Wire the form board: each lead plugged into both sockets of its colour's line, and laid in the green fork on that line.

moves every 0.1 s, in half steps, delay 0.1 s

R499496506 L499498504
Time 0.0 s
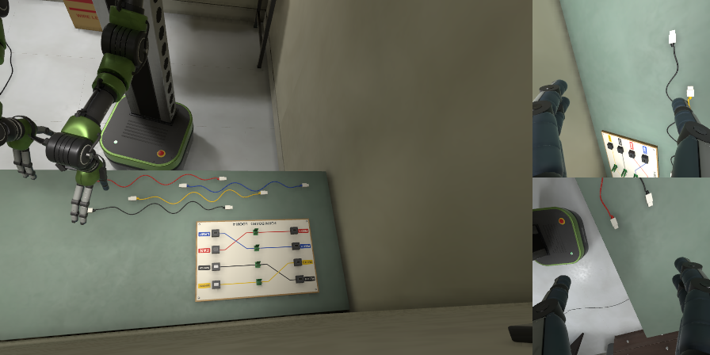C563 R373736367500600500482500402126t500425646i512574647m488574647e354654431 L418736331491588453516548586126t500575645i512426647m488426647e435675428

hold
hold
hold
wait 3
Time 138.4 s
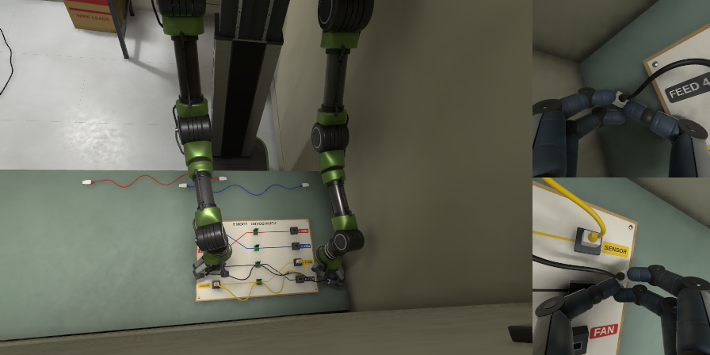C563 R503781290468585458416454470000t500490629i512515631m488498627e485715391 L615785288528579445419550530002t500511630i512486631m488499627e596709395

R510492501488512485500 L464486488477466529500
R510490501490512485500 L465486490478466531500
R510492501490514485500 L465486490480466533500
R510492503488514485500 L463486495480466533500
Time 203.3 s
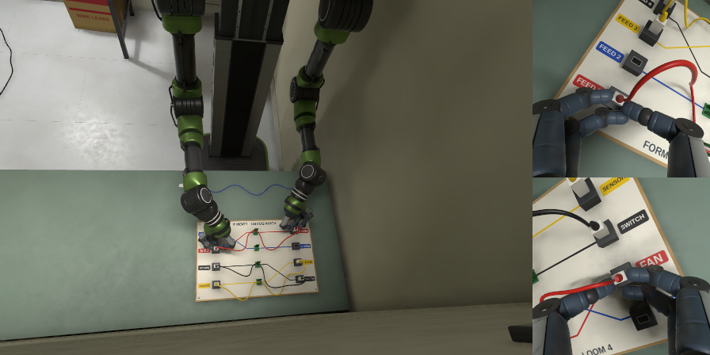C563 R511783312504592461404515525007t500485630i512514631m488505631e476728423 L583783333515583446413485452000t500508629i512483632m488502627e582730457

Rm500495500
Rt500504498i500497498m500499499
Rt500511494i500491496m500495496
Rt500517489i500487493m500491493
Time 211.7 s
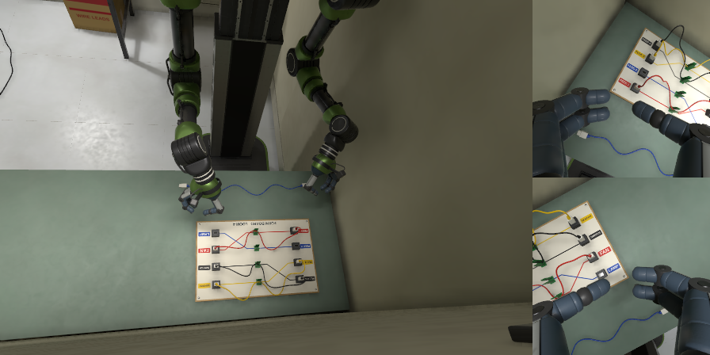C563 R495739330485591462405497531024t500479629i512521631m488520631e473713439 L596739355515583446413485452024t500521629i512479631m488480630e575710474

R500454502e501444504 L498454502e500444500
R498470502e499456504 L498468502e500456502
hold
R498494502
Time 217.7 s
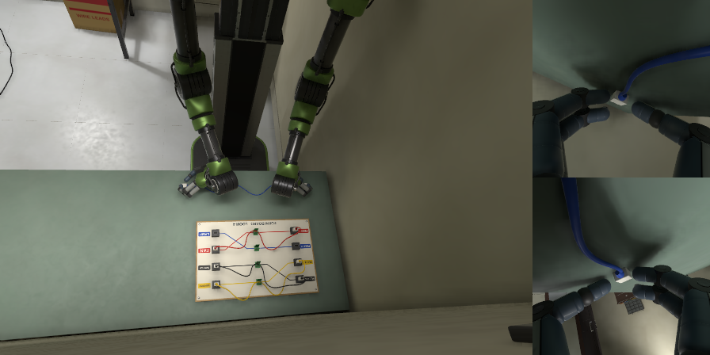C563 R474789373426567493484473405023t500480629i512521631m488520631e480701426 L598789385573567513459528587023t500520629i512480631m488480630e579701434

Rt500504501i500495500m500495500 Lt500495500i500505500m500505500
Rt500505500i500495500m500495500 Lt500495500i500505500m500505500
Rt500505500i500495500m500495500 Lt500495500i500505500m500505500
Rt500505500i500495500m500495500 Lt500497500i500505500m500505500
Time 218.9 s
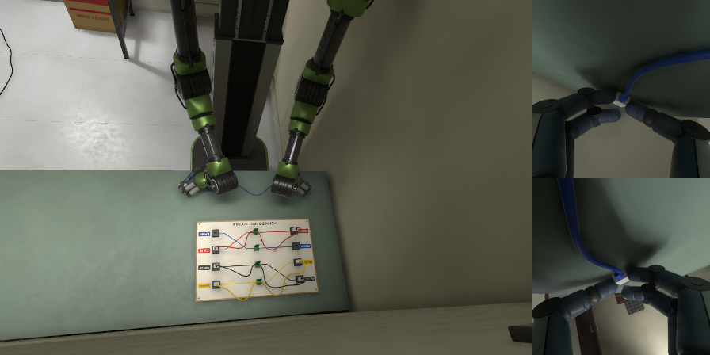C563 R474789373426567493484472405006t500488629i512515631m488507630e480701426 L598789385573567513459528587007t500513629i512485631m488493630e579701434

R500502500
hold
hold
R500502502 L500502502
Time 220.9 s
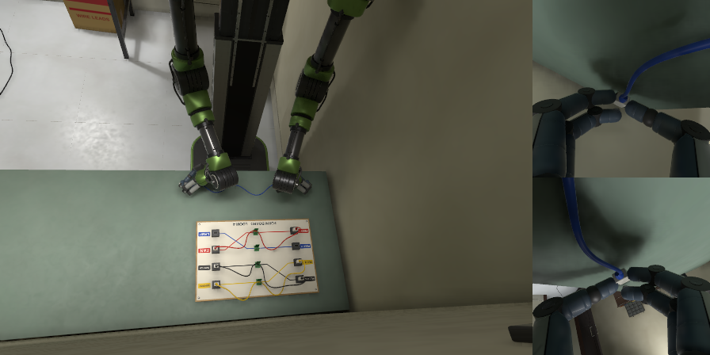C563 R475784373428569487485466407006t500488630i512515631m488507630e476703434 L597784385572569507459534585006t500513629i512486631m488494630e581703443

R502464504483496494500 L496464502482504500500
Li500504498
hold
L500496500498500500500
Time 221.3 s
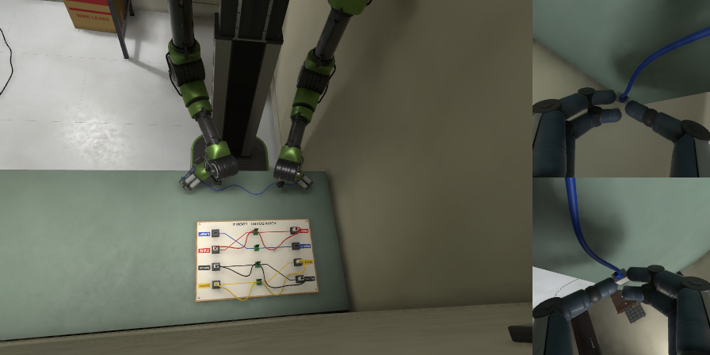C563 R476779373431570480485459410006t500487630i512514631m488507630e474703440 L597779385572570499461541582006t500513629i512486631m488494630e582703449

hold
R500498502
R500496502498500498500t500503499i500496498 L500498502t500496498i500506497m500501499
R499488496493500493500t500505497i500494497m500498499 L505490493492502503500t500491495i500510495m500505497
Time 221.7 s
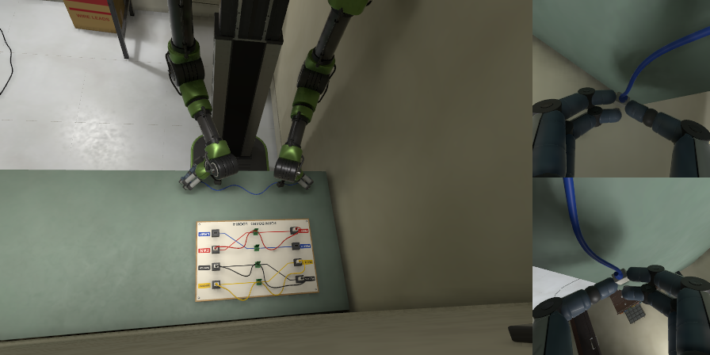C563 R476779373431569479485459410006t500487630i512514631m488507630e473703440 L597779384571570499460542582006t500513629i512486631m488494630e582703450

R500478486486500488500t500508496i500492496m500496498 L512478480487506506500t500485490i500514492m500510494
R500458472479502480500m500496498 L525458459479510511500t500485490i500515491m500509494
R501442460475504475500i500491495 L535440441475514513500i500517490m500507496
R502428449472506471500i500490495m500498499 L543428426474516515500t500487493i500518490
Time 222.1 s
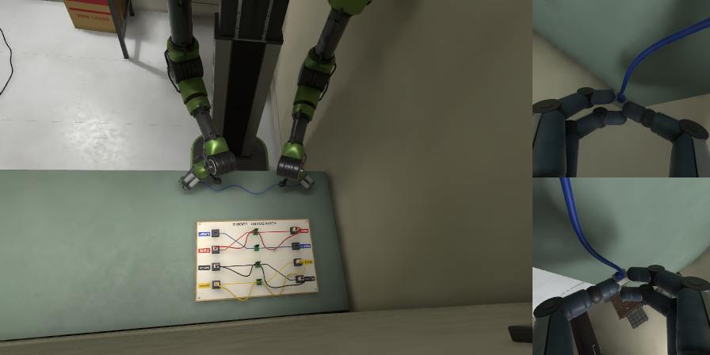C563 R476775370436573475482453413003t500489629i512515631m488504628e471703444 L599775380569572492461546580000t500509627i512485631m488501626e583703453

R501424445472506471500 L544422418474518515500i500519489m500504498
R504428437474508473500 L545426412478516515500
R508434433479508474500 L543432406480514515500
R511446430483512476500 L539444396486510516500
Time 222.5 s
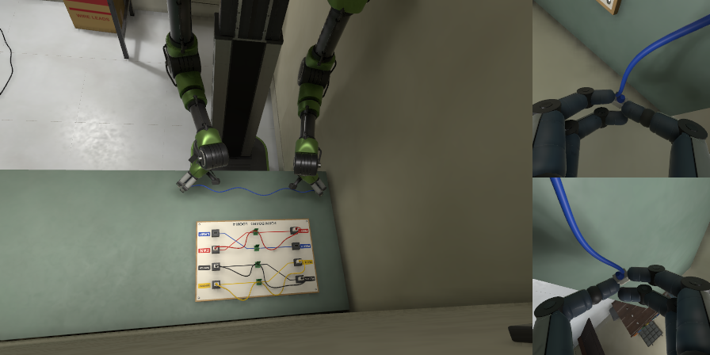C563 R476765362446577467472446421002t500490629i512515631m488503627e471703447 L605765369561576477464552577000t500509628i512484631m488501626e583703453

R515456430487514479500i500490494 L534456389488506518500
R519466427492516481500 L532466383490502519500
R521474425496516484500 L527474382490502519500
R520478423496516482500 L525478382488502520500i500520488m500505497
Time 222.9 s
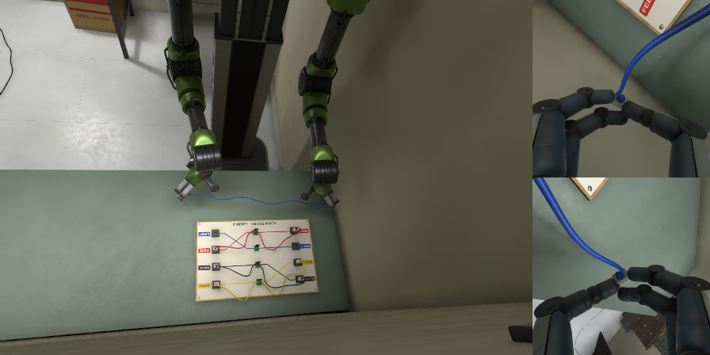C563 R479757349453581464458444428002t500490629i512515631m488502627e474703438 L611757349552580469461554574000t500509628i512484631m488501626e584702437

R522480421492516483500 L525478382486502518500
R522480423487516479500 L525478382482502518500
R522480423483516478500 L525478382480502519500
R521480427483516478500 L524480388480502519500
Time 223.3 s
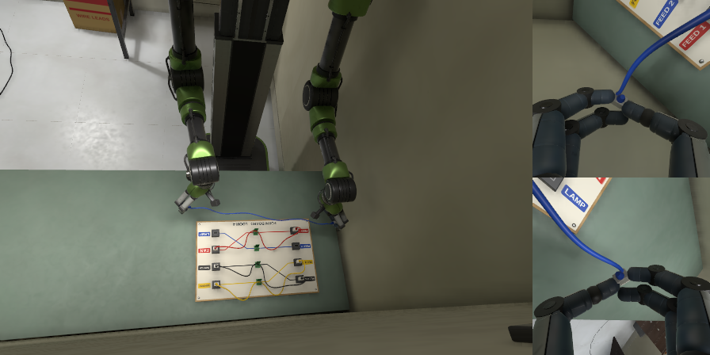C563 R483754336458584465447446435002t500490629i512515631m488502627e476702427 L615754329543582463456555571000t500509628i512484631m488502626e587698422

R520482433483516480500 L523482396482502518500
R515486446486514484500 L517484415486502514500
R513490458488510487500 L514488436487502512500t500487493i500521487
R507492475 L509490461
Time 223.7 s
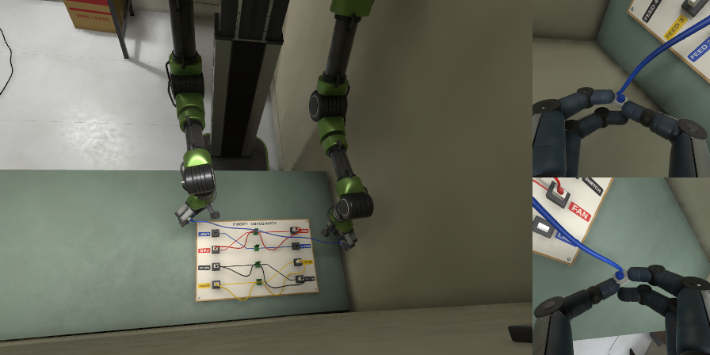C563 R486752325464585461436447444002t500490629i512515631m488502627e477701422 L618752313535582455451557566000t500509628i512484631m488502626e591693411

hold
R500496500498502498500t500505498i500489494
R498498502
hold
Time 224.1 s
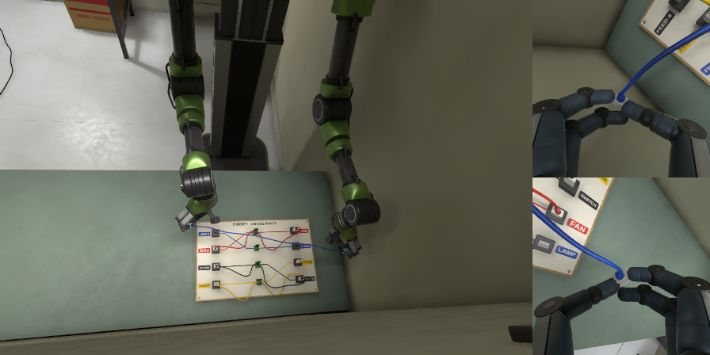C563 R487751323465585460433447447002t500489629i512515631m488502627e477701421 L619751309533582453450558565000t500509628i512484631m488502627e592692409

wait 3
R498500502
Lt500488493i500521485
hold
R498500502
hold
hold
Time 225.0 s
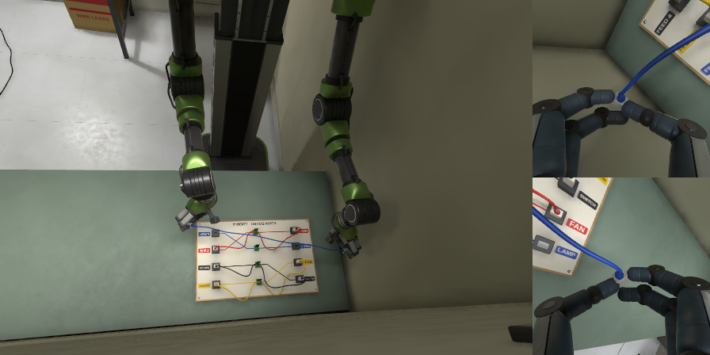C563 R487752323465585460433447447002t500489629i512515631m488502627e477701421 L619751309533582452451558565000t500509628i512484631m488502627e592692409

R498502502 L498504502
R498514502e499514496 L498514502e501514496
R498532502e499532496 L498532502e501530496
R498552502e499548496 L500550502e501546496
R500564500e499554496 L500562502e501552496
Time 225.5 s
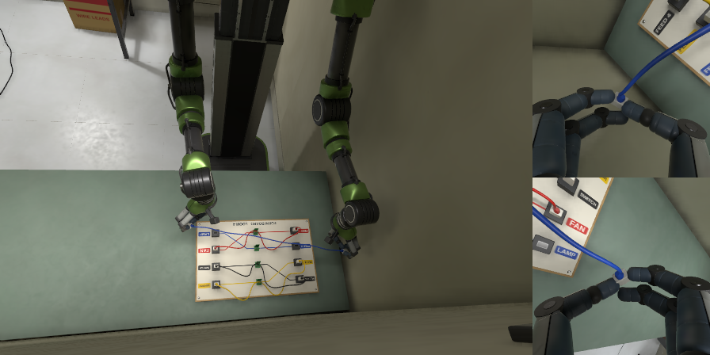C563 R487755323465585460433447447002t500489629i512515631m488502627e477704421 L619754309533582452451558565000t500509628i512484631m488502627e592696409

R500564500t500505498i500489493e499556496 L500564502e501554496
R500562500e499556496 L500562502e501554496
R500556502e500556498 L500556502e501554496
R498554502e500556498 L500554502e501554496
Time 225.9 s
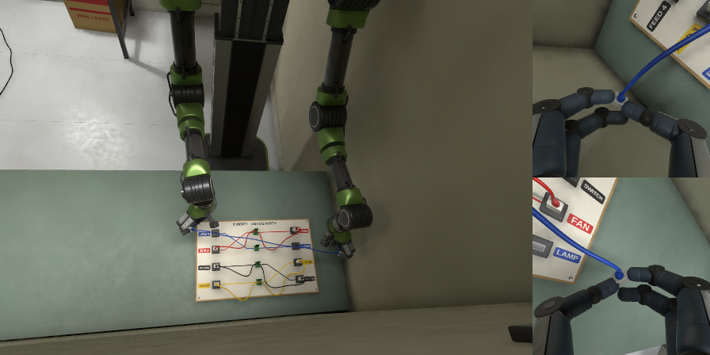C563 R487765323465585460433447447003t500489629i512515631m488502627e477713421 L619765309533582453451558565000t500509628i512484631m488502627e592705409

R499552504e500556498 L500550502t500488494i500522484e501554496
R498544502e499556496 L498542502e501554496
R498528502e499542496 L498528502e501542496
hold
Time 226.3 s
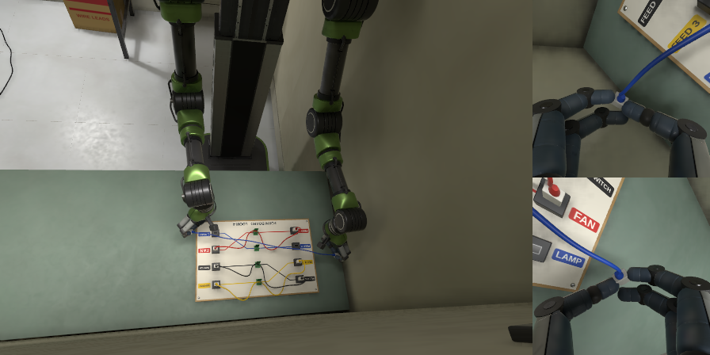C563 R487773323465585460433447447003t500489629i512515631m488502627e477722421 L619772309533582452451558565000t500509629i512485631m488502627e592713409

hold
hold
hold
R498520502 L502520502
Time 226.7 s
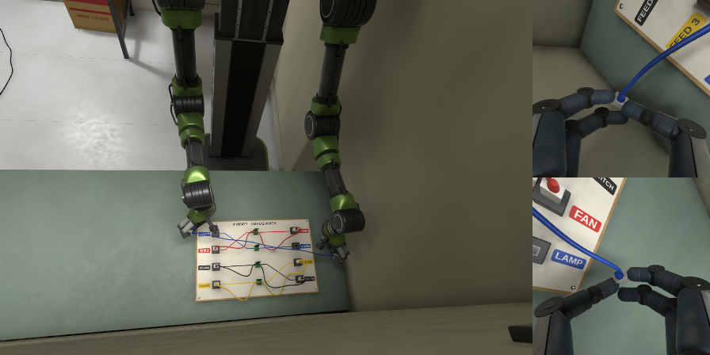C563 R487774323465585460433447447003t500489629i512515631m488502627e477723421 L619774309533582452451558565000t500509629i512485631m488502627e592715409

R496540502 L504538501
R496550502 L506548501
R496546502 L504544501
R498536502t500507497i500487492m500498500 L502538502500502500500
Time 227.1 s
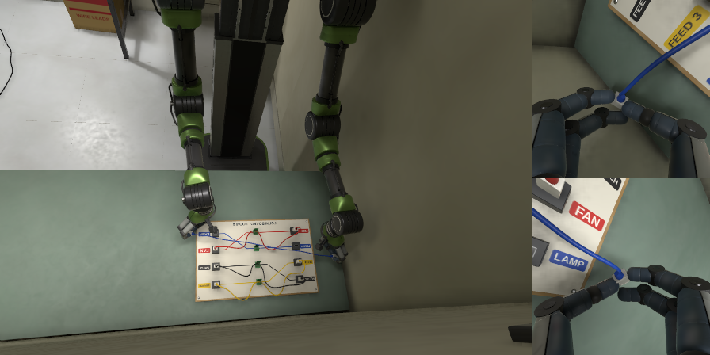C563 R486779323465585460433447447003t500489629i512515631m488502627e477723421 L619778309533582453451558565000t500509629i512485631m488502627e592714408

R498530502t500509496i500486491m500497499 L500536502
R498526502t500510494i500485490m500496498 L500536502t500489494i500522483
R498524502t500512493i500483489m500496497 L500534502
R498516502t500513492i500482488m500496497 L500524502
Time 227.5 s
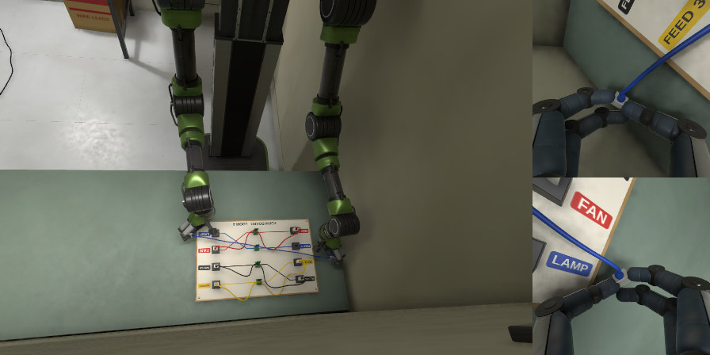C563 R486785323465585460433447447001t500490629i512515631m488500627e477723421 L619785309533582452451558566000t500509629i512485631m488502627e592714407

R500510502t500513492i500481487m500496497 L500512502500498502500
R508500501495504495500t500514492i500480487m500495497 L500502502499496504500
R520494499493508489500 L498496502495492507500
R536484499488514483500 L498494502491486511500
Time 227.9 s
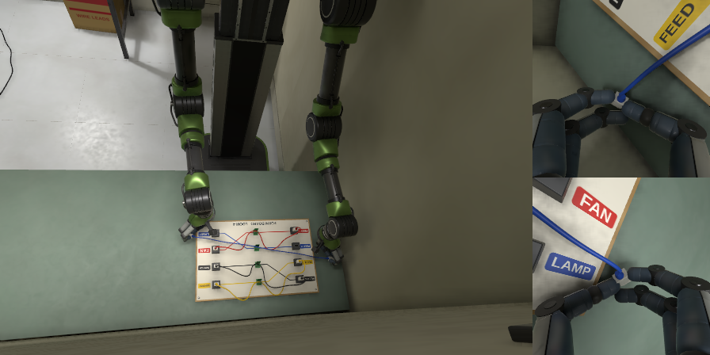C563 R487786323465585459432448448000t500490629i512515631m488499626e477723421 L619788309532582453450557565000t500509629i512485631m488502627e592713407

R550478498485520478500t500512493i500481487m500497498 L496494501490482513500
R560478498481522476500t500508496i500483489m500499500 L496494501488480516500
R564482496481524474500t500504499i500486491m500502501 L496494501488480516500
R562488498481524474500 L496494501488480518500
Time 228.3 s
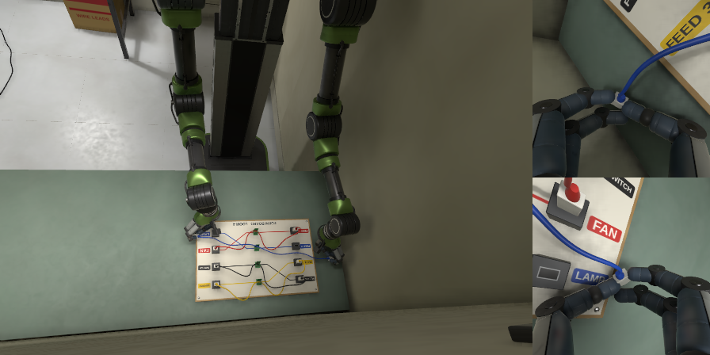C563 R495784322470585456422452460000t500490629i512515631m488499627e477724424 L619787309531582451440557556000t500509629i512485631m488502627e593714409

R560490498480524472500m500502501 L494494501486480518500
R549492502481522474500 L486492502484478520500
R537492505481520476500 L478490503480474521500t500489495
R523486509483518478500 L470486502477470523500
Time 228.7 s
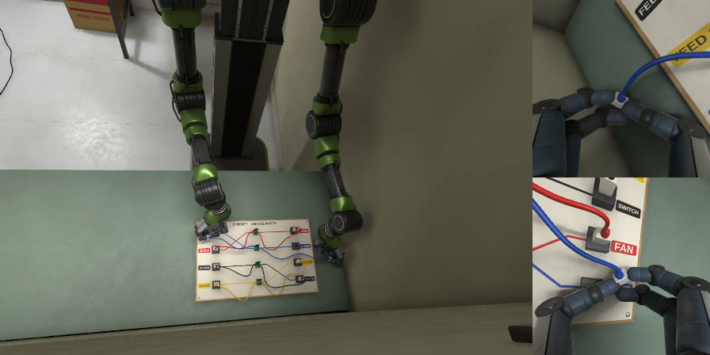C563 R504782322476584451412460476002t500489630i512515631m488501627e477724428 L618786308529581449429554545000t500509629i512485631m488502627e593716413

R513480510483518478500 L464486505475466525500
R509482511483518478500 L462484505475466527500
R507488511483518480500 L462486505477466527500
R507496511485518480500 L464486505477466529500
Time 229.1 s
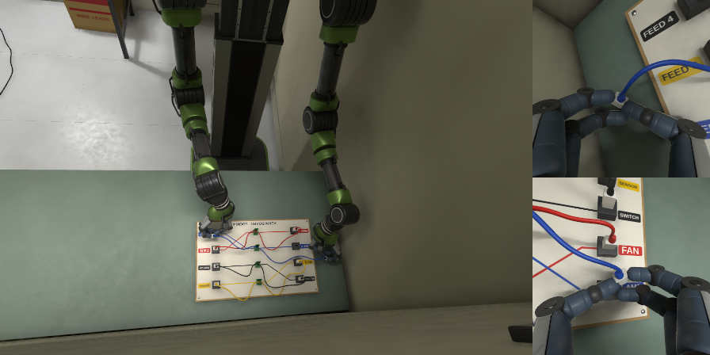C563 R507780323480581445406469488002t500489630i512515631m488501628e475725434 L612784309528578444415547524000t500509629i512485631m488502627e591719420

R507498509486518482500 L464486505477466529500
R507500511486518482500 L465488506480466531500
R507498511486518482500 L463488509480468533500t500489495i500523482
R507498511485518480500 L457486511480468531500
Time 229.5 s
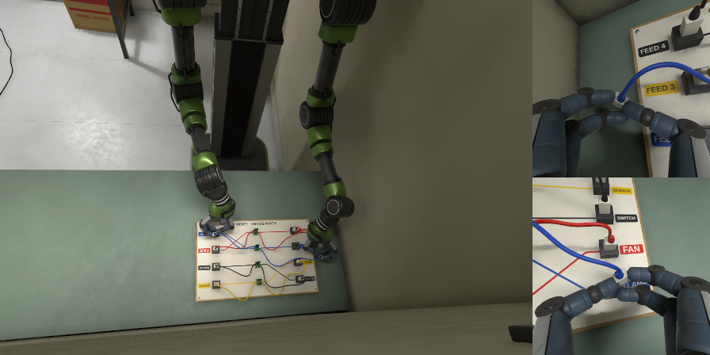C563 R508779324483579441402479500002t500489630i512515631m488501628e473725440 L607782309526576440406534502000t500509629i512485631m488502627e589722426

R505496509483518478500 L450486516480466531500
R503496510483520478500 L442486521477466527500
R503494510481520478500 L439486526477464527500
R503494508481520478500 L436486532477466527500
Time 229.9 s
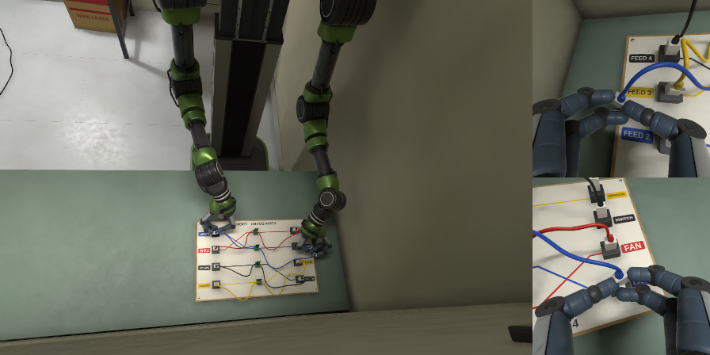C563 R509779325485576436401491511002t500489630i512515631m488501628e472725445 L599780311526573437403518481000t500510629i512485631m488502627e586724435

R503494508483520478500 L438486534477466529500
R503494508483518480500 L441488532479470529500
R501494508486516482500 L449490529483474526500
R501494506488514485500 L459492523487480522500
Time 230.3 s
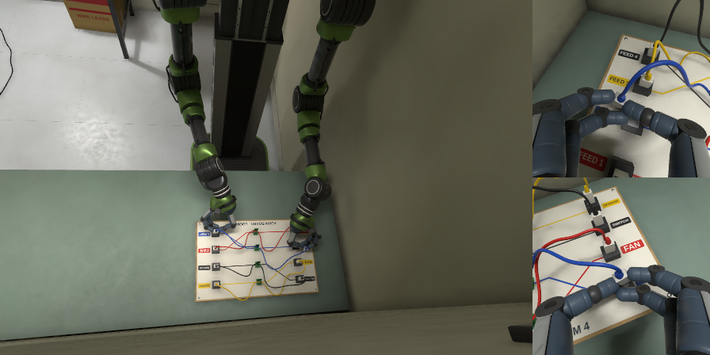C563 R510778326487571431403503522002t500489630i512515631m488501628e470725449 L589778316527570434407500463000t500510629i512485631m488502627e583725445

R501496504491510489500 L470494518490484515500t500484487i500519491m500505496
L481496510493490511500
hold
hold
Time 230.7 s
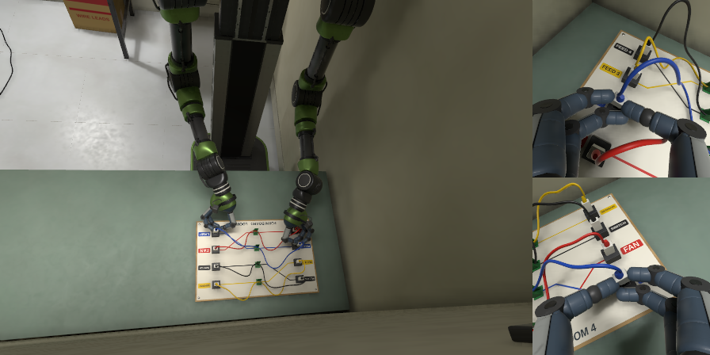C563 R510777326487568428404510527002t500489630i512515631m488501628e469725450 L585777318526569432411490455000t500508628i512484632m488502626e583725449

L498498502498500500500
hold
hold
hold
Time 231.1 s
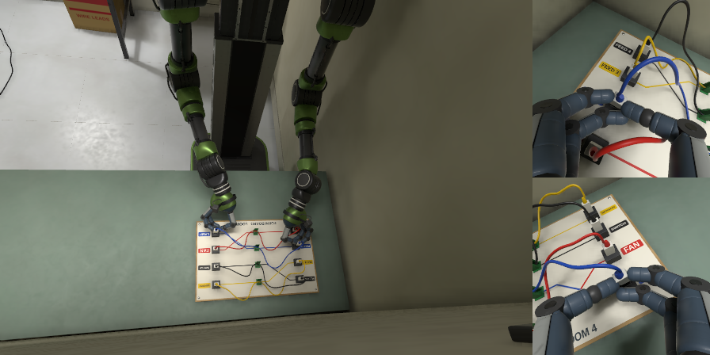C563 R510778326487568428404510527002t500489630i512515631m488501628e469725450 L585777319526568432411489455000t500508627i512484632m488502626e583725449

hold
hold
hold
hold
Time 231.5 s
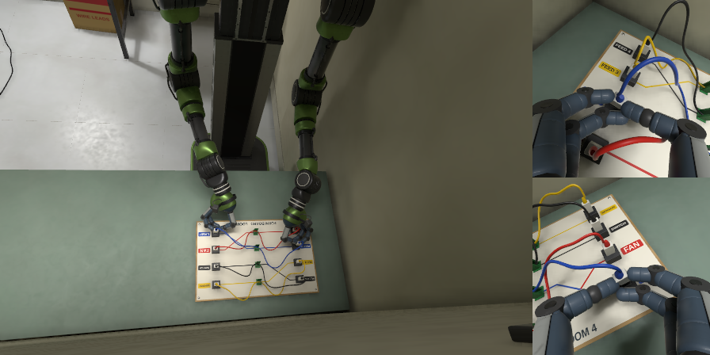C563 R510778326487568428404510527002t500489630i512515631m488501628e469725450 L585777319526568432411489455000t500508627i512484632m488502626e583725450

hold
R501504504499500496500 L498504498501500496500
R502510504 L496508497503500494500
R501514504499500496500 L496512497
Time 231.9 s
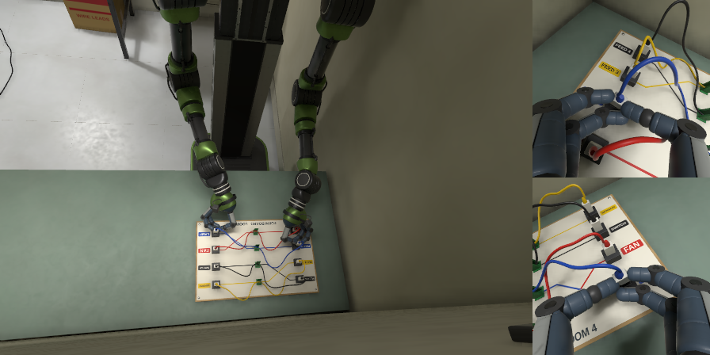C563 R510778327488568428404511527002t500489630i512515631m488501628e469725450 L584778318527568432411490455000t500508627i512484632m488502626e583725449

R500514502 L496512501
R500512502 L498512502
R500508502 L498508502
R500506502499500496500 L498506502501500504500
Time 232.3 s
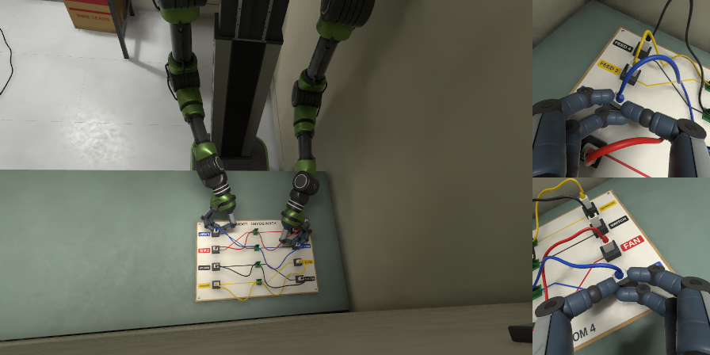C563 R510780327488568428405512527002t500489630i512515631m488501628e469725450 L584780318528569433411492455000t500508627i512484632m488502626e583725448

R502504502501500492500 L498504502499500508500
R502504502500500486500 L498502502500500512500
R502504502502500484500 L498504502498500516500
R498504502502500482500 L500506502498500518500
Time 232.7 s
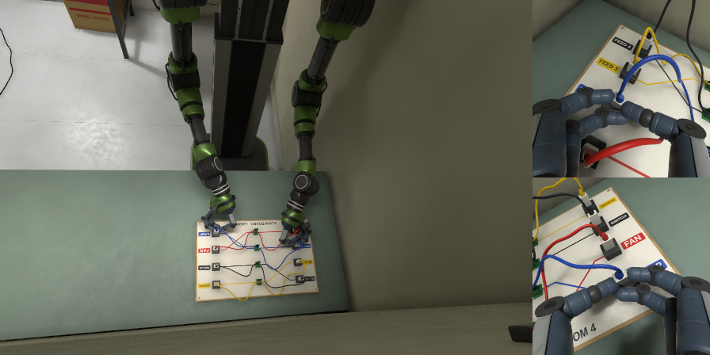C563 R511781327492569428405517527002t500489630i512515631m488501628e470725450 L584780318525569433412488455000t500508627i512484632m488502626e583725448

R496506501502500482500t500507497m500499500 L502508502498502518500
Rt500509495i500485491m500498499 L500508502500502514500
R498506500501500492500t500511494i500484490m500497498
Rt500512493i500483489m500496497
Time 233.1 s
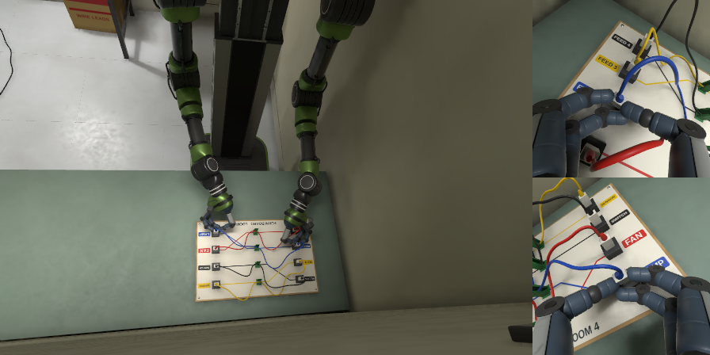C563 R510781327497570428407525527001t500489630i512515631m488500627e470725451 L584780318519571432413480455000t500507626i512484632m488502626e583725448

R500506502t500513492i500481488m500496497
Rt500514491i500480487m500495496
hold
R500506502 L498508500
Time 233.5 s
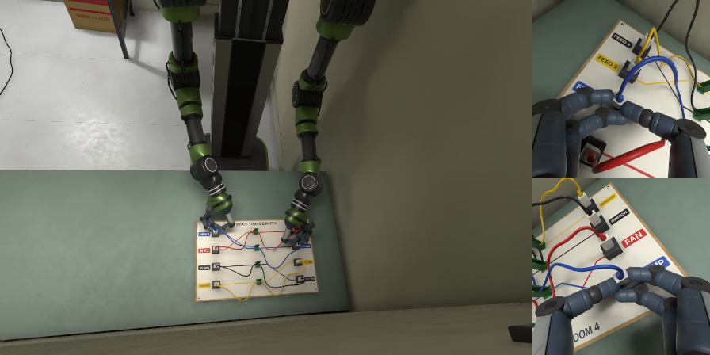C563 R510781327498570428407526527000t500490629i512515631m488499626e470725451 L584780318518571432413479455000t500508626i512484632m488502626e583725448

R502510500m500496497 L498512500
R502514500 L496516499
R504518499504500499500 L496520499504500499500
R504520499508498501500 L494522497508500501500
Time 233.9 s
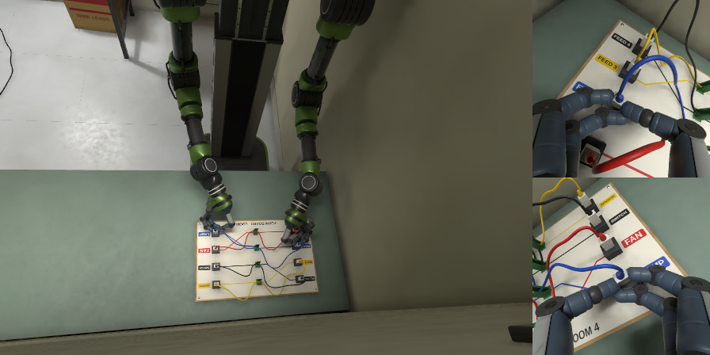C563 R510781326498570428407526527000t500490629i512515631m488499626e470725450 L584781318518571432413479455000t500507626i512483632m488502626e583725447

R506518497514498500500 L496524497514500502500
R506518497518498502500 L493522495519500504500t500487492
R508518499522500501500t500512494i500479486 L494522497523500503500
R506518501527500503500 L492520499527500503500
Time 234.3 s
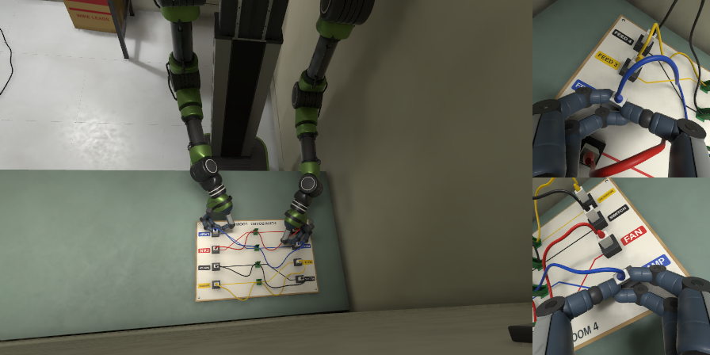C563 R511782326498574432407524528000t500491628i512516631m488499626e471725448 L584782318518575436413482454000t500507625i512483633m488502625e583725444

R504518503529500502500t500515489i500481492 L496512501527500503500
R501516504525500503500 L498508502523500503500
R498516502 L500508502
R498512500t500513491i500480490 L500508500
